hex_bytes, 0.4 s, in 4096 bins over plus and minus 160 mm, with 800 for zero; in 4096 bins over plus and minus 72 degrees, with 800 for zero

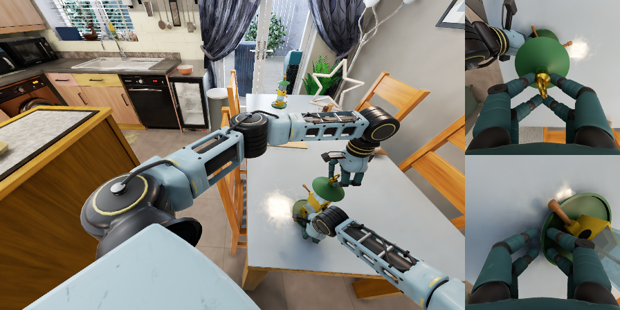R 317 665 258, 11 96 27, 37 -29 88, 12, tips 19 -14 131, 19 14 131, -19 14 131, -19 -14 131. L 363 425 325, 8 100 0, 4 0 100, 15, tips 19 16 130, 19 -16 131, -19 -6 127, -19 5 127. Base. Head 49 43. Camera 687, 0 69 73, 100 0 0

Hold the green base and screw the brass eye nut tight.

800800800800800800E8880080080080080080080080080080080080084575E7FB866800D0FFEC800800800800800800800800800800800800800800800800800
